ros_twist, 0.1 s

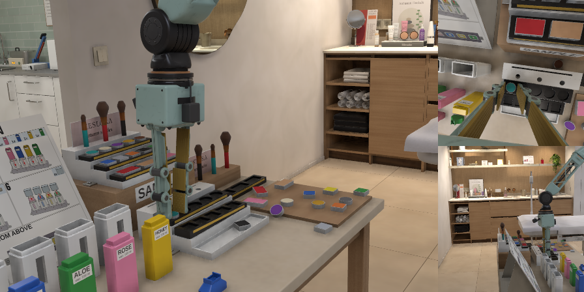R 783 46 83, -1 10 -100, 0 -100 -10, 36. Camera 93 798 455, 58 -77 -25, -81 -59 -5

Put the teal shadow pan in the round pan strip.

twist: {linear: {x: -0.054, y: -0.125, z: 0.089}, angular: {x: -0.05, y: 0.00, z: 0.00}}
gripper: {position: 0.042}
